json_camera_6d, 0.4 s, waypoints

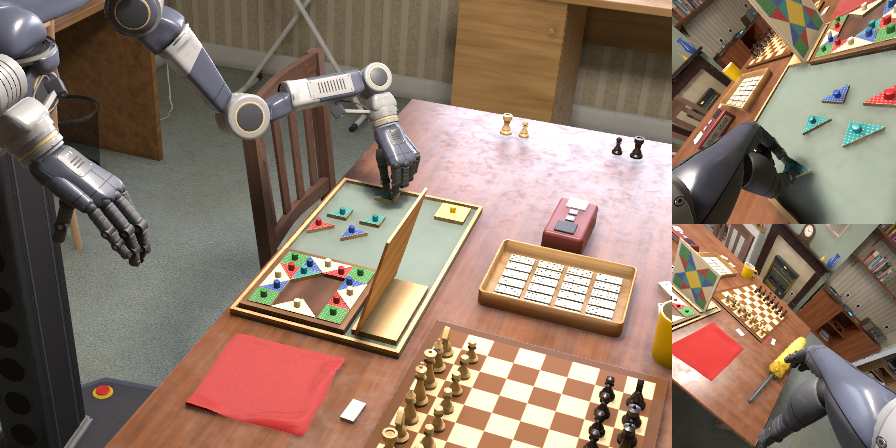R -306 23 1255, -2 86 51, 97 14 -20, 96, tips 15 -12 123, 21 106 124, 4 106 125, -13 107 122, -28 104 102. L 117 -70 2062, -2 86 50, -51 -44 74, 2, tips 15 -33 124, 16 -56 126, 7 -43 69, -10 -40 61, -21 -40 55. Base. Camera 1024, 2 -86 -51
{"right": {"position": [-0.306, 0.023, 1.255], "rotation": [0.246, -0.488, 0.837, 0.969, 0.143, -0.202], "gripper": 0.096, "thumb": [0.015, -0.012, 0.123], "index": [0.021, 0.106, 0.124], "middle": [0.004, 0.106, 0.125], "ring": [-0.013, 0.107, 0.122], "little": [-0.028, 0.104, 0.102]}, "left": {"position": [0.117, -0.070, 2.062], "rotation": [-0.862, 0.237, -0.448, -0.506, -0.444, 0.739], "gripper": 0.002, "thumb": [0.015, -0.033, 0.124], "index": [0.016, -0.056, 0.126], "middle": [0.007, -0.043, 0.069], "ring": [-0.010, -0.040, 0.061], "little": [-0.021, -0.040, 0.055]}, "base": [0.000, 0.000, 0.000]}

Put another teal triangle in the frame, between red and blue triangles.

{"right": {"position": [-0.306, 0.023, 1.255], "rotation": [0.246, -0.489, 0.837, 0.969, 0.143, -0.201], "gripper": 0.096, "thumb": [0.015, -0.012, 0.123], "index": [0.021, 0.106, 0.124], "middle": [0.004, 0.106, 0.125], "ring": [-0.013, 0.107, 0.122], "little": [-0.028, 0.104, 0.102]}, "left": {"position": [0.107, -0.080, 2.023], "rotation": [-0.752, 0.321, -0.576, -0.659, -0.393, 0.641], "gripper": 0.000, "thumb": [0.016, -0.038, 0.123], "index": [0.017, -0.052, 0.125], "middle": [0.007, -0.043, 0.067], "ring": [-0.010, -0.041, 0.060], "little": [-0.021, -0.040, 0.054]}, "base": [0.000, 0.000, 0.000]}
